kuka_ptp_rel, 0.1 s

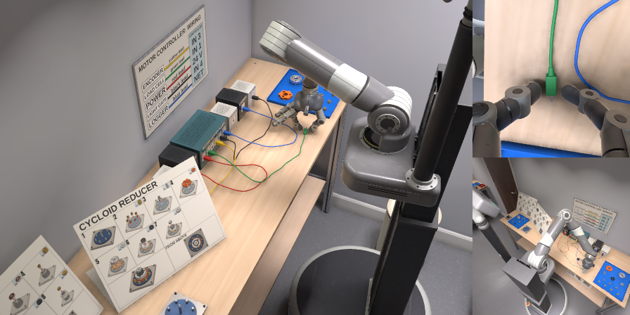R joints 1 62 -55 122 -85 -56 84, 350 -327 28, 0 1 -100, 100 2 0, 23, tips 0 -24 176, 30 124 158, 0 22 178, -30 125 157. Torso joints 870. Camera 126 1300 1346, 23 -70 -68, -96 -30 -1

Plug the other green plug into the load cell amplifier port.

PTP_REL {A1 -0.83, A2 -0.41, A3 -1.07, A4 0.29, A5 -0.44, A6 -0.83, A7 -1.02}
GRIP(23.3)
SET_index({index_x 0.0, index_y 0.7, index_z -1.3})
